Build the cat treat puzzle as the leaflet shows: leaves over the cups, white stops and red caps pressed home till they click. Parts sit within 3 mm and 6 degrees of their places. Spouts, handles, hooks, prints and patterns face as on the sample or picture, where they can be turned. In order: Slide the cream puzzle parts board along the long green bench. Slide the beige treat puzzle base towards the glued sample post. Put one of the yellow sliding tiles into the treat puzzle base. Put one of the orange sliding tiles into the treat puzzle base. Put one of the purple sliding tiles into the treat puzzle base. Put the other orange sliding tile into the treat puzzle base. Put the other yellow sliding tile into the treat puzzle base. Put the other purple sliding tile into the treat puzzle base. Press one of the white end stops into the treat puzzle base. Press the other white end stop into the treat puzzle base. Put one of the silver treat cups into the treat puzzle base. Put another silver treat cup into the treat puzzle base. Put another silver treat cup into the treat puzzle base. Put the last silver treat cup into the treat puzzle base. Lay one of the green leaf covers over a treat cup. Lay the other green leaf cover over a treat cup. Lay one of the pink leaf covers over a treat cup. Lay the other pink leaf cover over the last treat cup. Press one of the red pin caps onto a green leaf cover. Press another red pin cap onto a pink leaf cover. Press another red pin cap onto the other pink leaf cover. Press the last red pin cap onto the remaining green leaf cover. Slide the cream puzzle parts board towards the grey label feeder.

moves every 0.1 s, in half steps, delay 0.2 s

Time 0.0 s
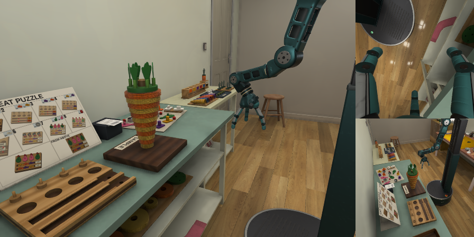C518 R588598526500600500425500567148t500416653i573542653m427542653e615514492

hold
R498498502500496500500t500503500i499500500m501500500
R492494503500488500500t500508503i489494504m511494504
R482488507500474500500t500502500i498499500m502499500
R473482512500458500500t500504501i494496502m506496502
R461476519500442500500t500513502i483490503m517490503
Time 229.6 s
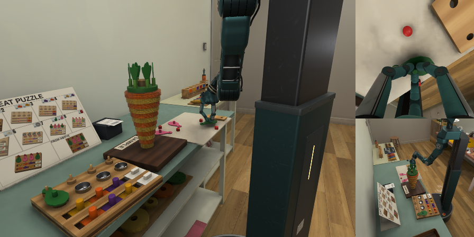C518 R541591545500600501598500483009t500489652i511506652m487507652e550541478

R486468563506438498500m510494495
R483486577512436497500t500508496i489494494m510494494
R479492576518434495500m511494494
R480492565520432493500
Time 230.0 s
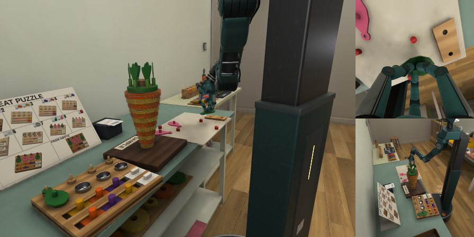C518 R539582556500600503598499519009t500489652i511506652m487507652e549529494

R480492553521428491500
R479494544521424487500
R478498534519420485500
R478500526517416483500
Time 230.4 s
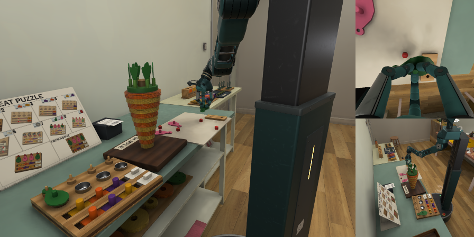C518 R535580569501598517577488563008t500490652i511506652m487507652e545516505

R477500516513412481500
R476502506511408479500
R476500502507406480500
R474500500505406478500
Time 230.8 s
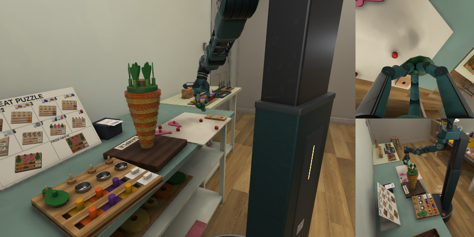C518 R530580574499596528526473593008t500490652i511506652m487507652e538508509

R474496500505406478500
R476496496503406478500
R477494490498408476500
R479496479496410476500
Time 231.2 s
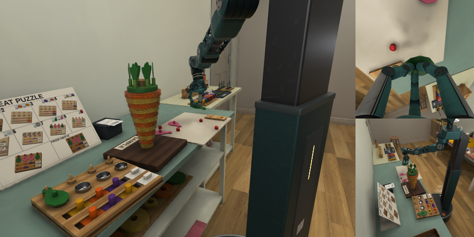C518 R525580574494595529458471586008t500490652i511506652m487507652e531510507

R480500467494414476500
R481502453492418476500
R480504437491420479500
R481506423489424481500
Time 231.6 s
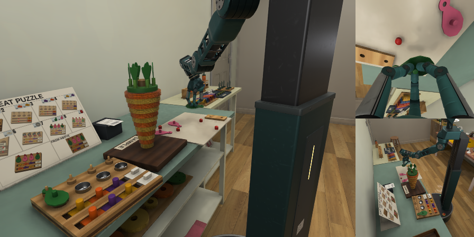C518 R521580569493597522411484543008t500490652i511506652m487507652e526521498

R482506405489428483500
R481504391489430485500
R480506377489432489500
R479504369489434493500
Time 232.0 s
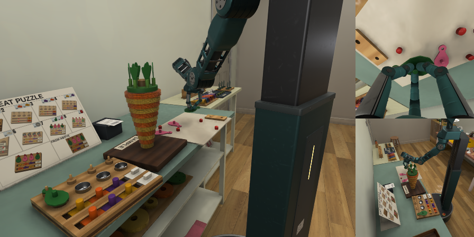C518 R517581551498599512400499492008t500490652i511506652m487507652e525538480

R481504367492440495500
R481502371494446496500
R482502375494450498500
R482502379494452498500
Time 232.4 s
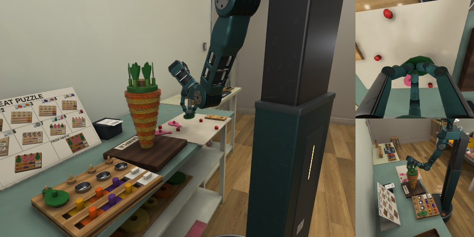C518 R513582525500600506414503449008t500490652i511506652m487507652e530550457

R482502381496454500500
R482500385498456500500
R480500385498456500500
R476500387498454502500
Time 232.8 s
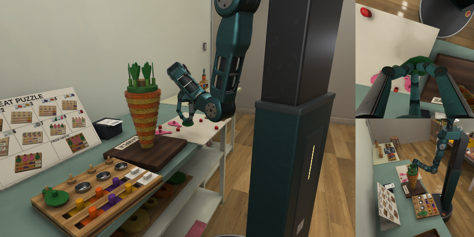C518 R509582499500600503436502423008t500490652i511506652m487507652e540554438

R472500388498452502500
R469500390500450504500
R461500390500444504500
R453498391500442506500
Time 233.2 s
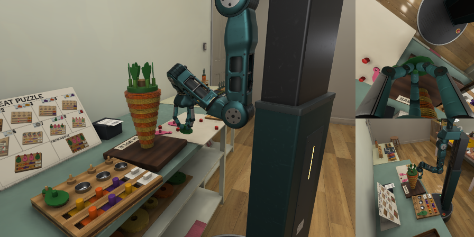C518 R505582476499600503465503406008t500490652i511506652m487507652e554553429

R440498390500440506500
R432498390498442506500
R423500397498448506500
R415500401498456506500
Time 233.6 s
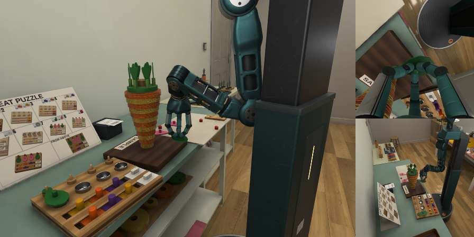C518 R495581453495600504506505400008t500490652i511506652m487507652e558553434

R406500412498468504500
R401500427498480502500
R396500447496492500500
R399502465496500496500
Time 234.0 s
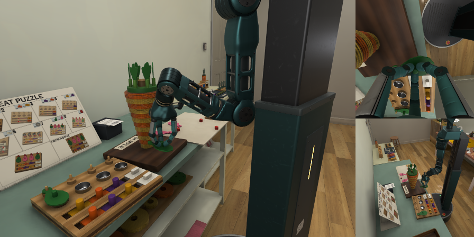C518 R478581434491600503534506406008t500490652i511506652m487507652e543554433

R407502482495508492500
R415504494497512488500
R418508504497514490500
R422510507498510494500
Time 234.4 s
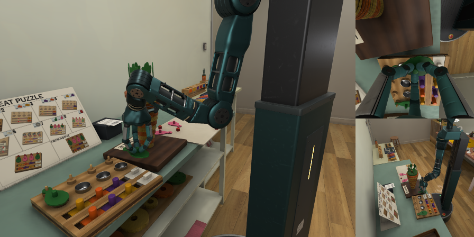C518 R458582428496600501533502406008t500490652i511506652m487507652e522551427

R442512508500506498500
R466514504
R486510503
hold
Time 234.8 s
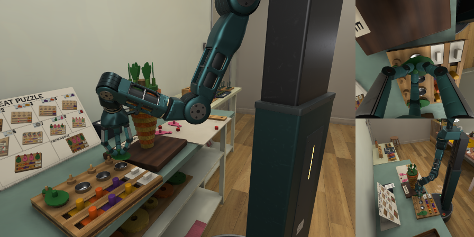C518 R444584429501600500527500404008t500490652i511506652m487507652e510546426

R500500500
hold
hold
R502508502
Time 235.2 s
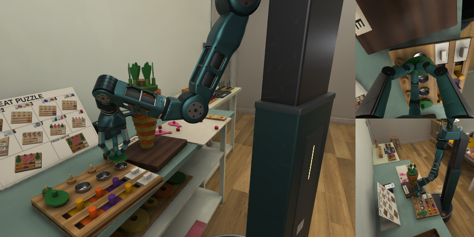C518 R443585429500600500527500404008t500490652i511506652m487507652e510546426

R504514502
R504516502500502500500
R502514502
R500510504
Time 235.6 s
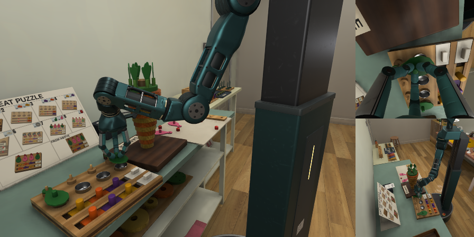C518 R444587429500600500526500404008t500490652i511506652m487507652e511547426

R498504504
R496500500
R498500498
R500504498
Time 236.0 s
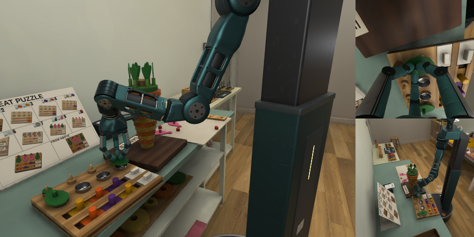C518 R443589430500600500526500403008t500490652i511506652m487507652e511547426

R502510500
R502516500
R502518500
hold
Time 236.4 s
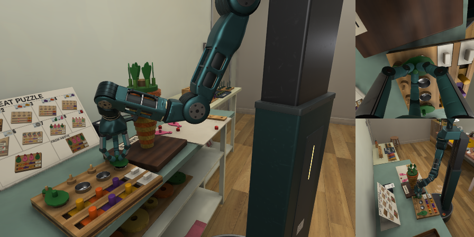C518 R444591430500600500526500403008t500490652i511506652m487507652e511547426

hold
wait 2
R498502500t500506497i491495495m508495495
Rt500502499i497498499m503498499
R500498500t500499500i501500500m499500500
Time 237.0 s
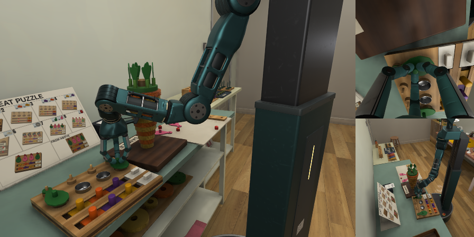C518 R444592430500600500526500403008t500490652i511506652m487507652e511547426

R502494500t500499500i501501500m499501500
R500484500t500498500i502501500m499501500
R504472498500498500500t500498500m498501500
R521460491500494500500t500493500i505503500m495503500
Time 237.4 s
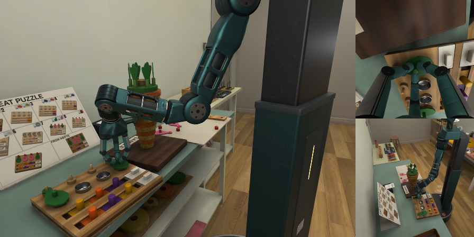C518 R444591430500600500526500403012t500488652i513507653m486508652e511547426

R547456479500488500500t500489500i508505500m492505500
R568466473500482502500m494503500
R584484474500478506500m497501500
R592494498500482506500
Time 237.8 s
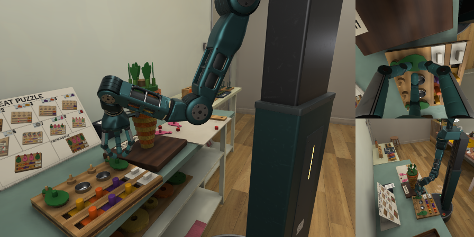C518 R450583427499600500532500405027t500479652i518510653m480511652e517549426

R594498526500492504500
R592500552500504502500
R589500566500512500500
R587502578500520496500
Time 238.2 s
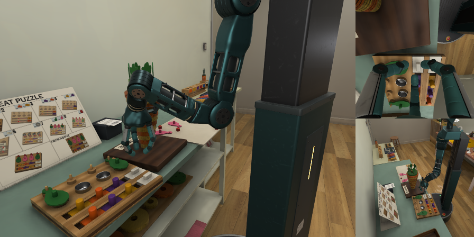C518 R468582428495600500541502409032t500476652i521512653m479512652e537554431

R588504584500526494500
R582504589499530492500
R572504593499530492500
R557502600500526496500
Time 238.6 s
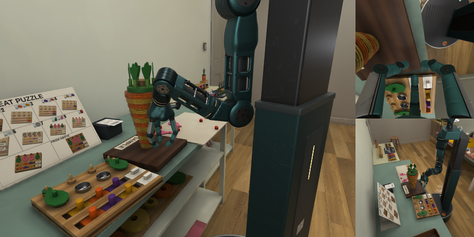C518 R487582444497600500526501404032t500476652i521512653m479512652e553553434

R541502605500520498500
R527500610502512500500
R514500613
R500500614502494500500
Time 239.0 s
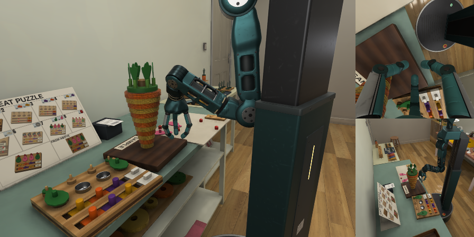C518 R498582465500600499509499400032t500476652i521512653m479512652e556553429

R486500617502484500500
R472500614502476500500
R457500609504472500500
R443500604504470500500
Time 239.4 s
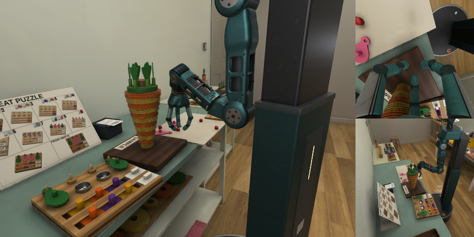C518 R498583488500600499515499401032t500476652i521512653m479512652e544554434

R434500597502470500500
R426502587502474500500
R423510577502478502500
R434532561500484502500
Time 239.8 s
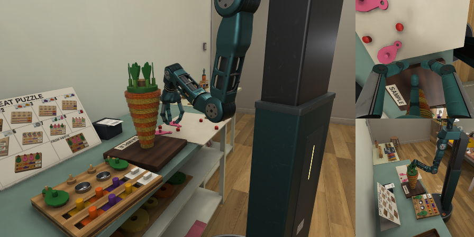C518 R486583509501600499536499407032t500476652i521512653m479512652e531551449

R453554543500488502500
R473554522
R488538507
R496518500
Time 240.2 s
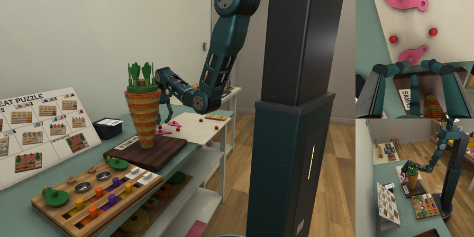C518 R475590520501600499545499411032t500476652i521512653m479512652e524548457

R498508498
hold
hold
R502510498t500503500i497498500m502499500
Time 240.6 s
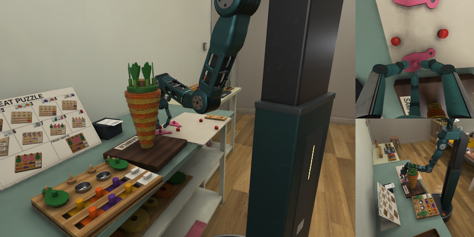C518 R474594521500600500546500411032t500476652i521512653m479512652e525549456

R504522498t500505500i495497500m504498500
R504528498t500505500m504498500
R502524500t500505500i495497499m504498500
R500516500t500505500i495497499m504498500
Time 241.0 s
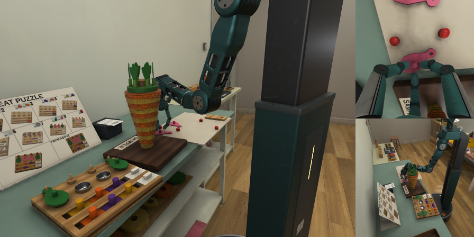C518 R474597520500600500546500411026t500479652i518510653m481511652e525549455

R500508500t500505500i495497500m504498500
Rt500505500i496498500m504497500
R500500500t500505500i496498500m504497500
Rt500501500i499500500m504497500
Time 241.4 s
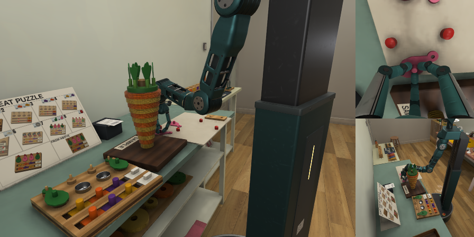C518 R474600520500600500546500411014t500485652i513507653m485509653e526549455

R500498500t500501499i499499499m501499499
R500488500t500505498i494497497m505497497
R502472500t500508496i490494494m508495495
R506444496500502500500i491495495
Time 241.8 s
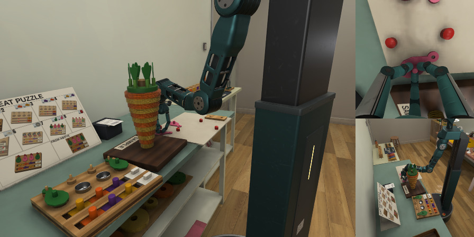C518 R474600520500600500546500411011t500487653i512507653m487507653e526549455

R515424487500506500500
R534428470500514500500
R555448450500522498500t500507497i490494495m509495495
R568472431500528498500t500508496i489493494m510494494
